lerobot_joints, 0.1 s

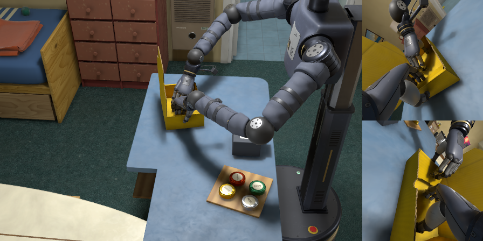R joints 65 34 -91 88 72 -34 -24, 553 -59 16, 22 -4 -97, 25 97 2, 80, tips 12 -1 124, 18 94 125, 4 93 125, -12 94 122, -28 96 106. L joints 55 40 -73 93 78 -40 -38, 549 79 54, 23 -7 -97, -22 97 -13, 33, tips 16 -26 123, 21 -72 125, 4 -76 125, -12 -71 122, -28 -73 109. Torso joints 750. Base. Camera 505 1546 1236, 3 -77 -63, -100 -2 -2
{"right_j1.pos": 64.6, "right_j2.pos": 34.4, "right_j3.pos": -91.5, "right_j4.pos": 88.3, "right_j5.pos": 71.9, "right_j6.pos": -34.3, "right_j7.pos": -24.4, "right_grip.pos": 83, "right_thumb_x.pos": 11.6, "right_thumb_y.pos": -1.2, "right_thumb_z.pos": 124.0, "right_index_x.pos": 18.5, "right_index_y.pos": 94.2, "right_index_z.pos": 125.1, "right_middle_x.pos": 4.1, "right_middle_y.pos": 93.5, "right_middle_z.pos": 125.3, "right_ring_x.pos": -12.1, "right_ring_y.pos": 94.5, "right_ring_z.pos": 121.6, "right_little_x.pos": -27.6, "right_little_y.pos": 95.7, "right_little_z.pos": 106.3, "left_j1.pos": 54.6, "left_j2.pos": 40.2, "left_j3.pos": -73.5, "left_j4.pos": 93.0, "left_j5.pos": 78.1, "left_j6.pos": -40.2, "left_j7.pos": -37.6, "left_grip.pos": 35, "left_thumb_x.pos": 16.1, "left_thumb_y.pos": -25.8, "left_thumb_z.pos": 123.3, "left_index_x.pos": 21.4, "left_index_y.pos": -72.3, "left_index_z.pos": 125.1, "left_middle_x.pos": 4.1, "left_middle_y.pos": -75.6, "left_middle_z.pos": 125.0, "left_ring_x.pos": -12.3, "left_ring_y.pos": -70.8, "left_ring_z.pos": 121.8, "left_little_x.pos": -27.8, "left_little_y.pos": -73.3, "left_little_z.pos": 109.1, "t1.pos": 750.0, "forward.pos": 0.0, "left.pos": 0.0, "turn_left.pos": 0.0}

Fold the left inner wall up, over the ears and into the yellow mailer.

{"right_j1.pos": 63.7, "right_j2.pos": 33.6, "right_j3.pos": -92.1, "right_j4.pos": 86.1, "right_j5.pos": 73.6, "right_j6.pos": -33.7, "right_j7.pos": -26.7, "right_grip.pos": 82, "right_thumb_x.pos": 14.8, "right_thumb_y.pos": 1.0, "right_thumb_z.pos": 124.6, "right_index_x.pos": 20.9, "right_index_y.pos": 95.0, "right_index_z.pos": 125.4, "right_middle_x.pos": 4.1, "right_middle_y.pos": 93.7, "right_middle_z.pos": 125.3, "right_ring_x.pos": -12.1, "right_ring_y.pos": 94.7, "right_ring_z.pos": 121.6, "right_little_x.pos": -27.7, "right_little_y.pos": 95.8, "right_little_z.pos": 106.3, "left_j1.pos": 54.9, "left_j2.pos": 39.6, "left_j3.pos": -75.0, "left_j4.pos": 93.2, "left_j5.pos": 71.7, "left_j6.pos": -39.9, "left_j7.pos": -35.8, "left_grip.pos": 32, "left_thumb_x.pos": 15.4, "left_thumb_y.pos": -27.4, "left_thumb_z.pos": 123.0, "left_index_x.pos": 20.6, "left_index_y.pos": -70.6, "left_index_z.pos": 125.2, "left_middle_x.pos": 4.0, "left_middle_y.pos": -76.1, "left_middle_z.pos": 125.4, "left_ring_x.pos": -12.3, "left_ring_y.pos": -71.1, "left_ring_z.pos": 121.8, "left_little_x.pos": -27.7, "left_little_y.pos": -73.2, "left_little_z.pos": 109.1, "t1.pos": 749.0, "forward.pos": 0.0, "left.pos": 0.0, "turn_left.pos": 0.0}
